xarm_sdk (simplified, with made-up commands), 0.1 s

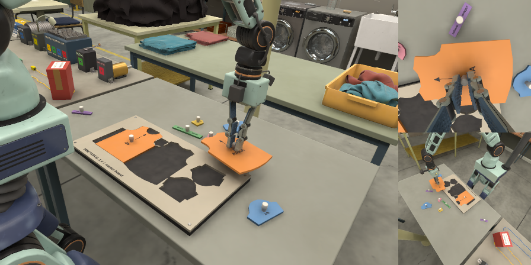R 477 -229 77, -8 -2 -100, 2 -100 2, 13. Base. Camera -113 -548 498, 68 51 -52, 63 -77 7
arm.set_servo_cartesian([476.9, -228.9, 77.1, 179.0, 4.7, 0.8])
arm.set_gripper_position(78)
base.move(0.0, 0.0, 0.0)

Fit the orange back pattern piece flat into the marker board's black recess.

arm.set_servo_cartesian([461.4, -211.3, 78.1, 179.1, 5.2, -8.7])
arm.set_gripper_position(0)
base.move(0.0, 0.2, 0.0)
